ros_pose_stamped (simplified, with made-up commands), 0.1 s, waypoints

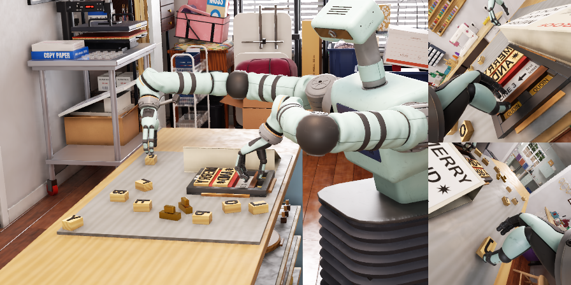R 607 -389 60, -1 1 -100, 44 90 0, 54, tips 13 6 105, 18 72 106, 4 72 105. L 423 -39 46, -2 0 -100, -86 51 2, 18, tips 13 -24 105, 18 -55 106, 3 -55 106. Base. Camera 1063 1617 617, -30 -92 -26, -95 32 -3
right_pose: {position: {x: 0.6065, y: -0.3886, z: 0.0605}, orientation: {x: -0.224, y: -0.975, z: -0.004, w: 0.007}}
right_gripper: {position: 0.0536}
right_thumb: {thumb_x: 0.0132, thumb_y: 0.0058, thumb_z: 0.1047}
right_index: {index_x: 0.0180, index_y: 0.0718, index_z: 0.1057}
right_middle: {middle_x: 0.0038, middle_y: 0.0723, middle_z: 0.1055}
left_pose: {position: {x: 0.4233, y: -0.0392, z: 0.0464}, orientation: {x: 0.495, y: -0.869, z: -0.005, w: 0.010}}
left_gripper: {position: 0.0184}
left_thumb: {thumb_x: 0.0128, thumb_y: -0.0237, thumb_z: 0.1049}
left_index: {index_x: 0.0180, index_y: -0.0547, index_z: 0.1058}
left_middle: {middle_x: 0.0034, middle_y: -0.0549, middle_z: 0.1055}
base: {forward: 0.0000, left: 0.0000, turn_left: 0.000}

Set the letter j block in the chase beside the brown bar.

right_pose: {position: {x: 0.6105, y: -0.3923, z: 0.0500}, orientation: {x: -0.220, y: -0.976, z: -0.001, w: 0.003}}
right_gripper: {position: 0.0541}
right_thumb: {thumb_x: 0.0131, thumb_y: 0.0060, thumb_z: 0.1048}
right_middle: {middle_x: 0.0038, middle_y: 0.0725, middle_z: 0.1055}
left_pose: {position: {x: 0.4412, y: -0.0165, z: 0.0889}, orientation: {x: 0.496, y: -0.868, z: -0.004, w: 0.007}}
left_gripper: {position: 0.0431}
left_thumb: {thumb_x: 0.0128, thumb_y: -0.0094, thumb_z: 0.1049}
left_index: {index_x: 0.0180, index_y: -0.0690, index_z: 0.1058}
left_middle: {middle_x: 0.0034, middle_y: -0.0692, middle_z: 0.1055}
base: {forward: -0.0003, left: -0.0005, turn_left: 0.001}
